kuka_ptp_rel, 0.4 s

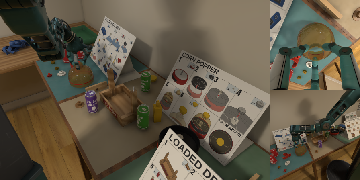R joints -41 37 58 -37 -79 -112, 520 300 904, 0 1 -100, -91 42 0, 40, tips 0 -26 152, 27 15 152, -25 14 152. Torso joints 764. Base. Camera -192 -420 1455, 71 37 -60, 45 -89 -1

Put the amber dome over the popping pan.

PTP_REL {A1 4.16, A2 2.26, A3 13.38, A4 1.42, A5 -11.20, A6 -10.91}
GRIP(25.5)
